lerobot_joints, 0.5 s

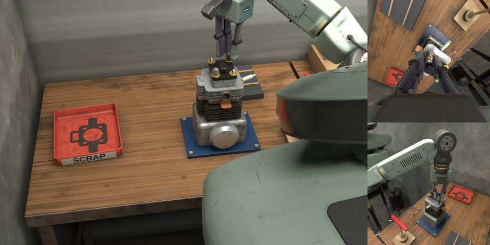R joints 48 114 -68 76 -70 115 -79, 743 -50 248, 0 0 -100, -89 -45 0, 21. Torso joints 606. Base. Camera -133 288 846, 73 -19 -66, -26 -97 -2
{"j1.pos": 48.0, "j2.pos": 113.7, "j3.pos": -68.4, "j4.pos": 76.2, "j5.pos": -69.9, "j6.pos": 114.9, "j7.pos": -79.5, "grip.pos": 17, "t1.pos": 605.5, "forward.pos": 0.0, "left.pos": 0.0, "turn_left.pos": 0.0}

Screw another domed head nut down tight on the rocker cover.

{"j1.pos": 48.1, "j2.pos": 113.6, "j3.pos": -68.0, "j4.pos": 76.4, "j5.pos": -69.8, "j6.pos": 115.3, "j7.pos": -139.9, "grip.pos": 17, "t1.pos": 604.3, "forward.pos": 0.0, "left.pos": 0.0, "turn_left.pos": 0.0}
